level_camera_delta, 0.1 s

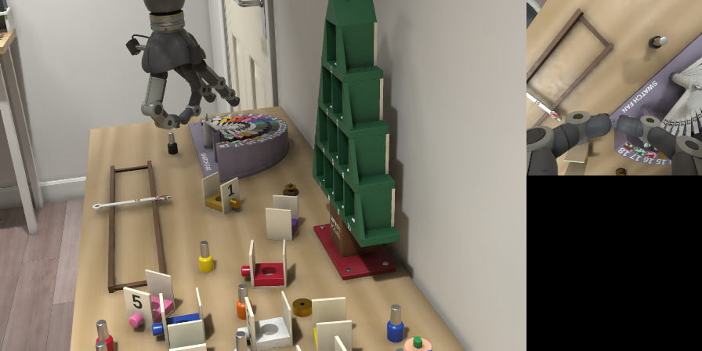R -179 410 1163, 1 100 0, 59 -1 81, 5, tips 0 -16 157, 30 123 158, 0 13 160, -30 124 158. Camera 513, -2 41 91, 100 6 0

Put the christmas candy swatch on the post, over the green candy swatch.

R462500444499462501501t500500500i500501499m500500500r500500499
